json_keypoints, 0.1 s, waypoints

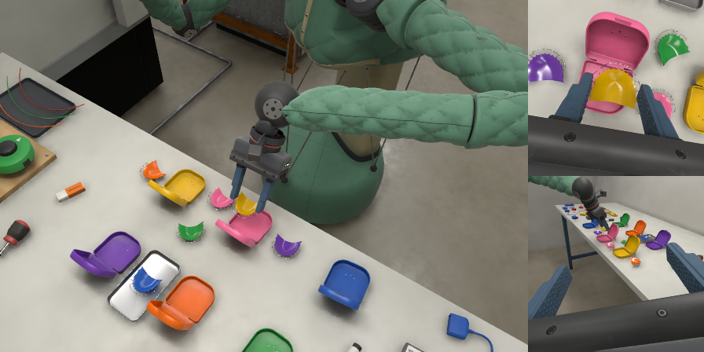R 637 -7 244, -3 100 -7, 95 5 29, 110. L 566 591 83, 43 31 -85, 57 -82 -1, 52. Camera 754 1113 867, -24 -57 -79, -92 39 1
{"right": {"points": [640.0, -126.5, 253.0, 574.5, -10.0, 225.2, 698.6, -3.7, 263.3]}, "left": {"points": [514.4, 554.3, 184.5, 586.8, 561.6, 82.4, 545.2, 620.8, 82.8]}}

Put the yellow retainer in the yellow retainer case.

{"right": {"points": [640.1, -125.7, 252.7, 574.6, -9.2, 225.1, 698.7, -2.9, 263.3]}, "left": {"points": [552.6, 496.3, 183.4, 624.5, 506.7, 82.1, 585.6, 561.6, 82.5]}}
